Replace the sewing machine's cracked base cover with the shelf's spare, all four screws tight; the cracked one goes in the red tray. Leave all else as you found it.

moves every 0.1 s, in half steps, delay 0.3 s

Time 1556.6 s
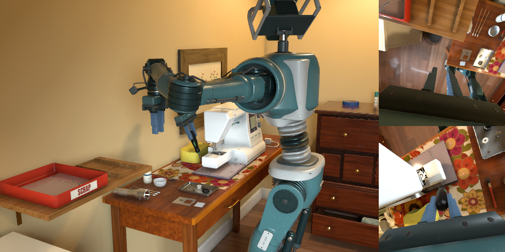C512 R500610705531595502427526437025e555543717 L470573573500600501547500588024e494531503

R500506502536606503500
R502506502536606503500
R502506502536606503500
R502506502536606503500
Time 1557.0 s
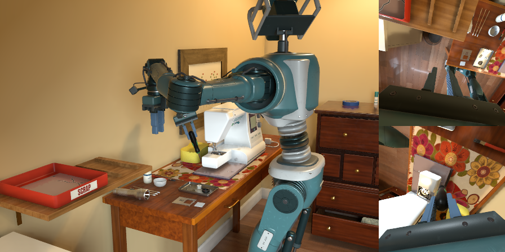C512 R499610705532595502406531514025e554543716 L470573573500600501547500588024e494531503

R500504504532598503500
R502502502520562502500
R502498502506516499500
R502496500488462497500
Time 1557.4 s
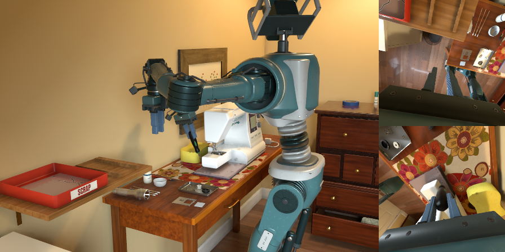C512 R499610705531595503445516582025e554543716 L470573573500600501547500588024e494531503

R502498500474420496500
R502498500466400497500
R500498500466396497500
R500500500466396497500
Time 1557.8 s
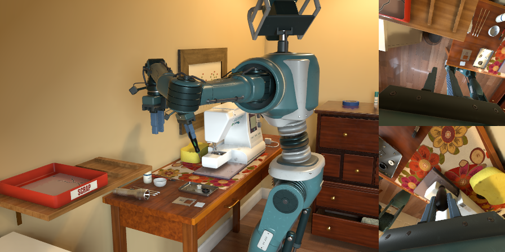C512 R499610706531595502449515585025e555543717 L470573573500600501547500588024e494531503

R500500498466396497500
R502498500464396497500
R502498500464396497500
R502500502464396497500
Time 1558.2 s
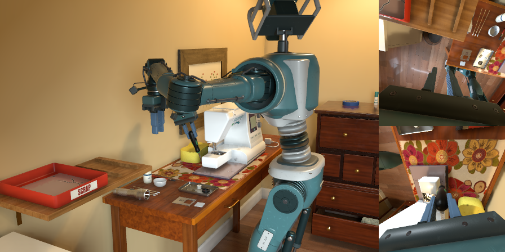C512 R500610706532595503406531511025e555543717 L470573573500600501547500588024e494531503

R500500500464396497500
R500500502464396497500
R500500500466396499500
R500498502466396499500
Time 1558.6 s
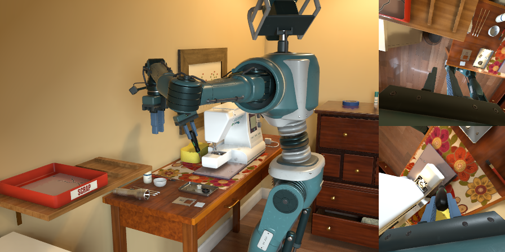C512 R500610706532595502430525434025e555543717 L470573573500600501547500588024e494531503

R500498502464396497500
R498500502464396497500
R498500500464396497500
R498500500466396497500
